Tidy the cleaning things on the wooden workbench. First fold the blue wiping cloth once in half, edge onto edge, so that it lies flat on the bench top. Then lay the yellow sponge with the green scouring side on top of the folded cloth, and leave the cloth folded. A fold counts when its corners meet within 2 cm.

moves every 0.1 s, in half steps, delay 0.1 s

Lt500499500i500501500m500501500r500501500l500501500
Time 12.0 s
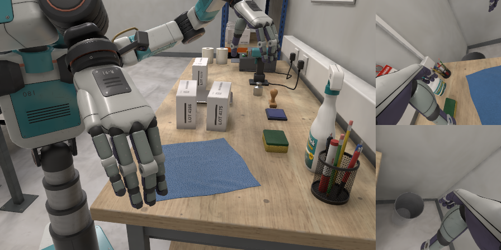C525 R480549327500600500559500419093t515490622i521603619m504605623r487605619l472601598e383514339 L538531433500600500441500581093t515510622i521397619m504395623r487394619l472399598e498522520

Lt502488500i500515504m500513501r499501500l500510505
Li500519504m500520501r499513503l496510505
Li502510503m499516502r497520504l495512505
Li502511502m498510503r497520503l495510504
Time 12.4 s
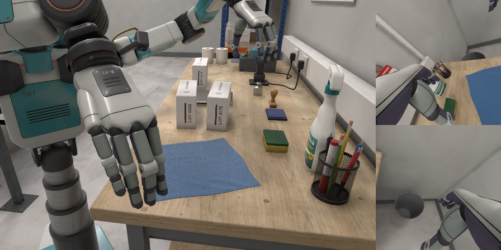C525 R480549327500600500559500419093t515490622i521603619m504605623r487605619l472601598e383514339 L538531433500600500441500581073t517499622i521412623m504410624r486402621l469408603e498522520

Li501510501m499510502r499520501l495509503
Li500513501m500512501r502520499l496509502
Li499513500m501514499r503519498l500511502
Li499514499m501514498r502518496l503510502
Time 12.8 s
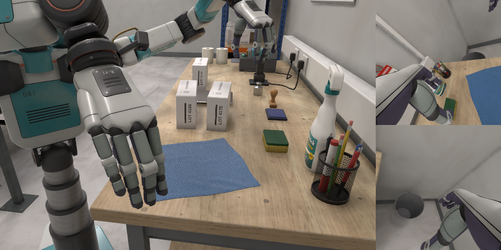C525 R480549327500600500559500419093t515490622i521603619m504605623r487605619l472601598e383514339 L538531433500600500441500581056t517498622i523426624m503426626r486432622l463422607e498522520

Li499514499m501514498r501512497l503507501
Li499513498m501513498l504508501
Li499509498m500510498l504509500
Ll504509500
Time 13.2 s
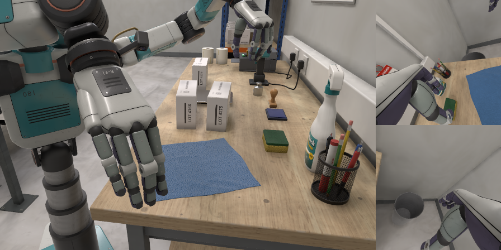C525 R480549327500600500559500419093t515490622i521603619m504605623r487605619l472601598e383514339 L538531433500600500441500581041t517498622i521442622m504441624r487444620l467431608e498522520

Rt500501500i500499500m500499500r500499500l500499500 Lm500502499l504509499
Rt502512500i500485504m500487501r499499500l500490505 Ll503507499
Ri500481504m500480501r499487503l497490505
Ri502490503m499484502r497480504l495488505
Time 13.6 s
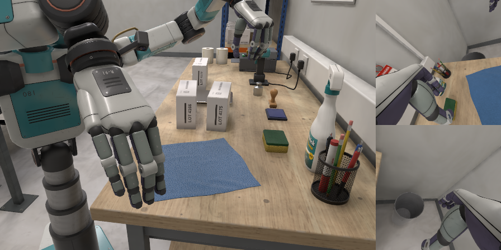C525 R480549327500600500559500419078t516499622i521591622m504593624r487602620l471594602e383514339 L538531433500600500441500581038t517498622i521445621m504445623r487444619l472442607e498522520

Ri502489502m498489503r497480503l495490504
Ri501490501m499490502r499480501l495491503
Ri500487501m500488501r502480499l496491502
Ri499487500m501486499r503481498l500489502
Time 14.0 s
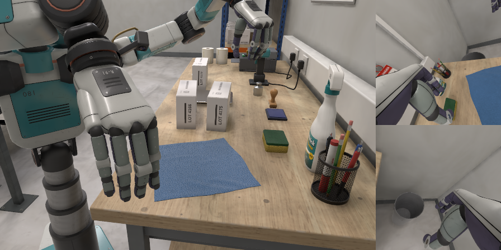C525 R480549327500600500559500419061t517502622i523578624m503578626r485574623l464582607e383514339 L538531433500600500441500581038t517498622i521445621m504445623r487444619l472443607e498522520

Ri499486499m501486498r503482496l502490502
Ri499486499m501486498l503493501
Ri499487498m501487498l504492501
Ri499491498m500491498l504491500
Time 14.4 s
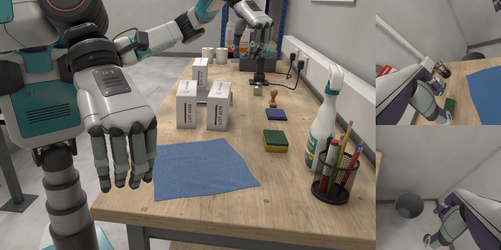C525 R480549327500600500559500419045t517502622i522562623m504562625r488557620l466572608e383514339 L538531433500600500441500581038t517498622i521445621m504445623r487444619l472443607e498522520

Rl504491500
Rm500498499l504491499
R498494501l503493499 L498494501
R498480501e499486503 L498480501e495478503
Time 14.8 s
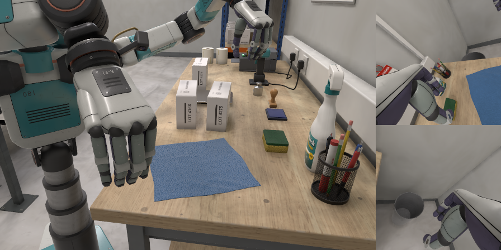C525 R480549327500600500559500419038t517502622i521555621m504555623r488556619l472559608e383514339 L538531433500600500441500581038t517498622i521445621m504445623r487444619l472443607e498522520

R498462501e500472504 L499464503e491458505
R497448504e499462507 L497450504e489442506
R499452503e499460507 L496452502e491444505
R500458500e499460507 L499456498e493448504
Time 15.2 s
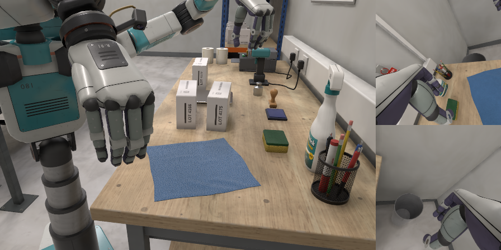C525 R479539327500600500559500419038t517502622i521555621m504555623r488556619l472557607e383506341 L537522433500600500441500581038t517498622i521445621m504445623r487444619l472443607e496510521

R500462500e498462505 L502462499e495452503
R500460500e500462504 L500460500e493452504
R500462500e500464504 L498460501e496454505
R500460500e500460504 L500460500e495452503
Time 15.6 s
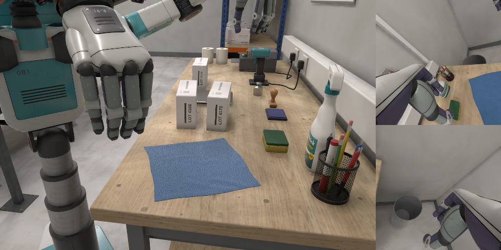C525 R479530327500600500559500419038t517502622i521555621m504555623r488556619l472557607e383498342 L537513433500600500441500581038t517498622i521445621m504445623r487444619l472443607e495499521

R500460500e500460504 L502460499e496452502
R500468500e499464503 L500466500e497458504
R500482500e498476501 L499482498e500474504
hold
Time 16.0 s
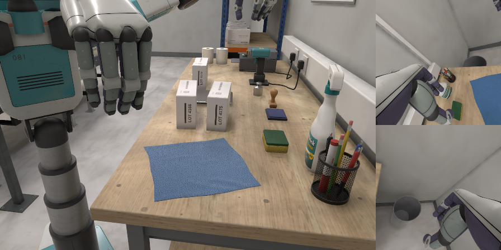C525 R480524327500600500559500419038t517502622i521555621m504555623r488556619l472557607e383491343 L538506433500600500441500581038t517498622i521445621m504445623r487444619l472443607e494492522

hold
hold
hold
hold
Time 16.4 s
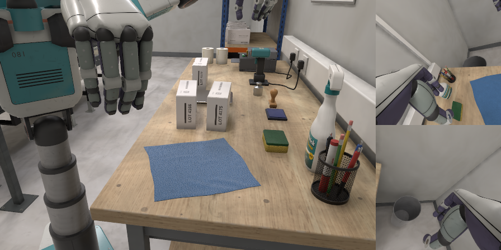C525 R480524327500600500559500419038t517502622i521555621m504555623r488556619l472557607e383490342 L538507432500600500441500581038t517498622i521445621m504445623r487444619l472443607e494491522

R499510519500504500500 L498510496500502500500
R499524544500506500500 L497526490500506500500
R499538569500510500500 L494544485500510500500
R500546587500514500500 L490558478500512500500
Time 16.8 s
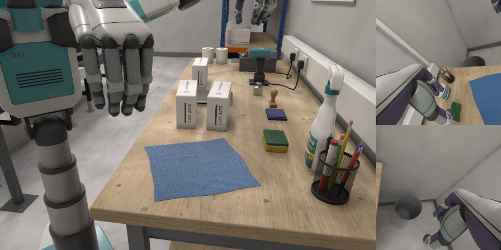C525 R480528333500600500557500418038t517502622i521555621m504555623r488556619l472557607e383491342 L537510431500600500443500582038t517498622i521445621m504445623r487444619l472443607e495492522

R498552597500516500500 L488570474500516500500
R498554597498516501500 L490574474497516499500
R498554597500514500500 L490574474497516499500
R499552598500514500500 L489572472500516500500
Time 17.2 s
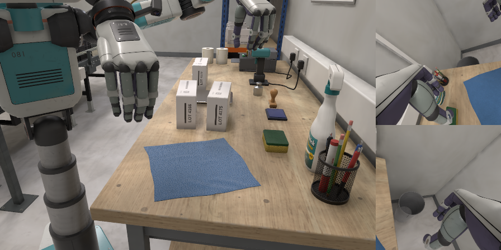C525 R479539353500600499547499412038t517502622i521555621m504555623r488556619l472557607e389492345 L535526425500600499453501588038t517498622i521445621m504445623r487444619l472443607e498502521

R498552597500516500500 L488572470500516500500
R497552595500516500500 L489572472499516498500
R498554597500516500500 L490574474497516499500
R499554598500516500500 L490574474498516501500
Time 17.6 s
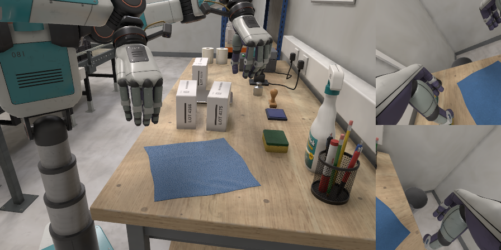C525 R479552377501600499535499406038t517502622i521555621m504555623r488556619l472557607e403496353 L533544418501600499466501594038t517498622i521445621m504445623r487444619l472443607e500506519

R498552597500514500500 L490570474498516501500
R497550591500514500500 L490562474499514498500
R499540573500512500500 L493548479499510498500
R499530553500508500500 L495532487498506501500
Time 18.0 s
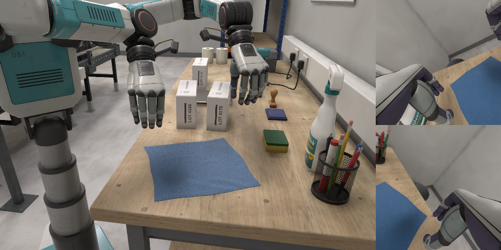C525 R479562395501600498526498403038t517502622i521555621m504555623r488556619l472557607e412501362 L531557413501600499475501597038t517498622i521445621m504445623r487444619l472443607e501502516

R499514528 L497514495498504501500
R499504510
hold
hold
hold
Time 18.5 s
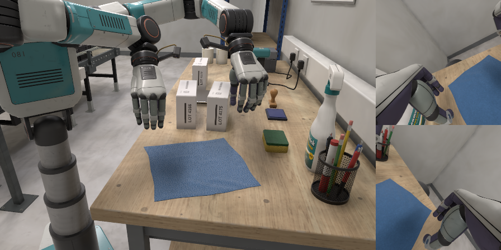C525 R479565400501600498523498403038t517502622i521555621m504555623r488556619l472557607e417503367 L531560412500600498477502597038t517498622i521445621m504445623r487444619l472443607e502501514

hold
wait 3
R498516501 L498520501
R500538500e505544497 L498544501e502504499
R501564502e506586494 L500574500e508510486
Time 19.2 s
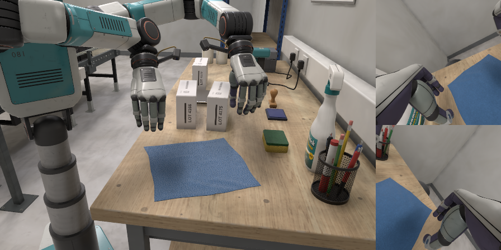C525 R479569400501600498523498403038t517502622i521555621m504555623r488556619l472557607e417507366 L530565412500600498477502597038t517498622i521445621m504445623r487444619l472443607e502501513

R501582502e503600496 L502592499
R500592500500502500500e498604501 L502602499
R501592502e492610507 L500600500
R501580502500500500500e487602509 L501592502
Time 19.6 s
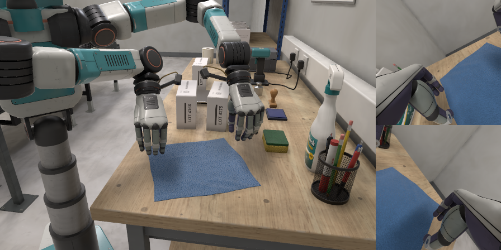C525 R479588400500600499523499403038t517502622i521555621m504555623r488556619l472557607e417530366 L531586412500600499477501597038t517498622i521445621m504445623r487444619l472443607e506502506

R500562500e489570508 L500576500
R498542501e494536506 L500552500
R498526501e497516504 L498530501
R498512501 L500512500
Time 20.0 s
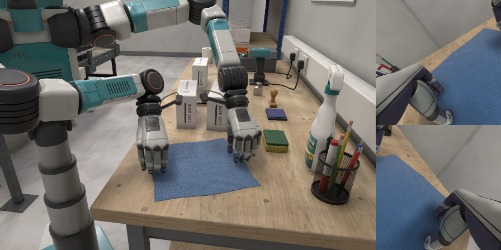C525 R479598400500600498523498403038t517502622i521555621m504555623r488556619l472557607e415540368 L531598412500600499477501597038t517498622i521445621m504445623r487444619l472443607e508503500

hold
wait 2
R500504500 L501504502
R500506500
hold
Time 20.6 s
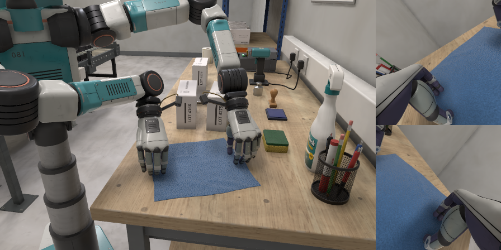C525 R479599400501600499523499403038t517502622i521555621m504555623r488556619l472557607e415540368 L531599412500600499477501597038t517498622i521445621m504445623r487444619l472443607e508502499

hold
Lt501487500
Lt503473501
Lt504460498
Lt504464497
Lt503477497
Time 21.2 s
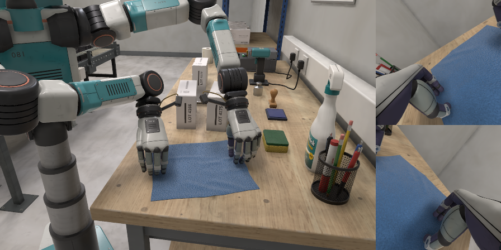C525 R479599400501600499523499403038t517502622i521555621m504555622r488556619l472557607e415540368 L531598412500600499477501597018t519478623i521445621m504445623r487444619l472443607e508502499

hold
hold
hold
hold
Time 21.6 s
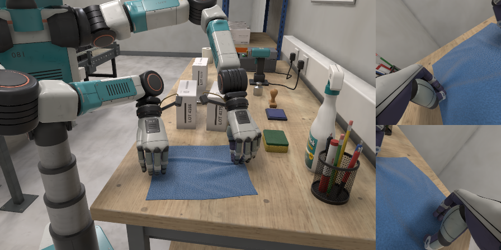C525 R479599400500600499523499403038t517502622i521555621m504555622r488556619l472557607e415540368 L531599412501600498477502597000t522456621i521443621m504446622r487444619l472443607e508503499

Rt502513500
Rt503529500
Rt504540498
Rt504535497
Rt503521497
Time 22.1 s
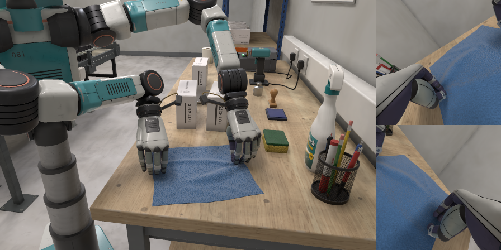C525 R479598400500600500523499403009t520531622i521555621m504555623r488556619l472557607e415540368 L531599412501600498477502597000t522456621i521443621m504446622r487444619l472443607e508503499

hold
hold
hold
hold
R500494500 L499494503
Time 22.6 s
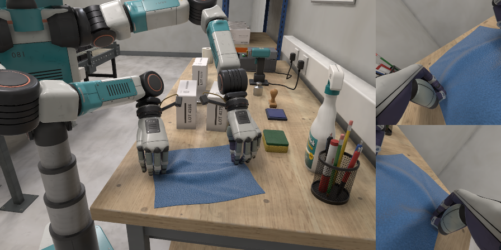C525 R479599400500600498523498403000t521542621i521556621m504554622r488556619l472557607e415540368 L531599412501600498477502597000t522456621i521443621m504446622r487444619l472443607e508503499

R500486500 L499486503
R498488501
R497494499 L498494501
Lt500499499
